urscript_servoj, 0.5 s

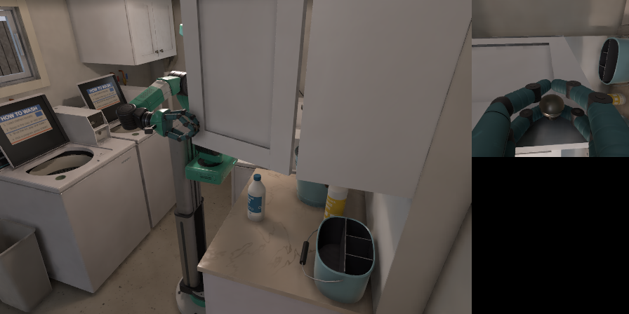R joints 101 21 87 83 101 70, 223 -457 557, 100 3 -6, -6 0 -100, 0, tips 18 -6 146, 18 9 146, -18 16 145, -18 -12 145. Torso joints 907. Camera 666 -1264 909, -30 84 -45, 94 34 -1
servoj([1.7578, 0.3710, 1.5211, 1.4477, 1.7584, 1.2302])
rq_move(255)
set_thumb([0.018, -0.006, 0.146])
set_index([0.018, 0.009, 0.146])
set_middle([-0.018, 0.016, 0.145])
set_ring([-0.018, -0.012, 0.145])
set_torso([0.907])

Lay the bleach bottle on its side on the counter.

servoj([1.7613, 0.4992, 1.3098, 1.4630, 1.7734, 1.3145])
rq_move(200)
set_thumb([0.018, -0.022, 0.146])
set_index([0.018, 0.022, 0.146])
set_middle([-0.018, 0.021, 0.146])
set_ring([-0.018, -0.021, 0.146])
